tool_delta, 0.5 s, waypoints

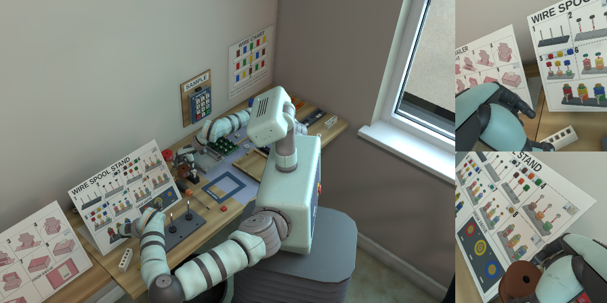R -173 1290 1329, -9 95 -29, -96 0 29, 31, tips 13 9 104, 13 66 105, 5 38 53. L -317 1265 977, 2 95 30, 100 0 -9, 24, tips 12 -14 105, 13 -65 106, 5 -36 62. Base. Camera 1441, 0 67 74, 100 0 0

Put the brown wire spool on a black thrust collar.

R689512548518501443484t501512499i501489498m500500500 L499500500500500500499t500500500m500500500 B500500500
